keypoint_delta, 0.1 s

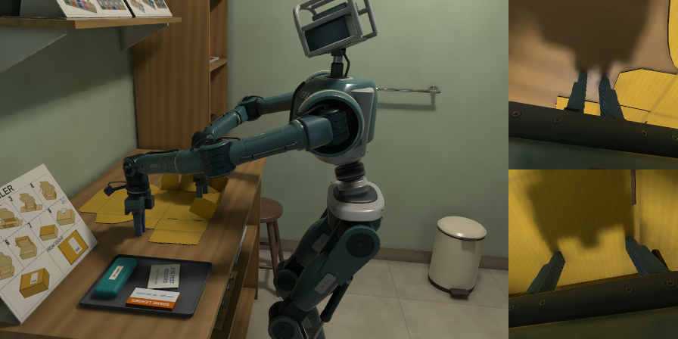R -174 634 1475, -3 100 0, 8 0 100, 90. L -334 636 1205, 0 100 -3, 9 3 100, 19. Base. Camera 649, 1 34 94, 100 -2 0

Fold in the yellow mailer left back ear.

R500514499500500499501498507 L500504516502500505501500496 B500500500
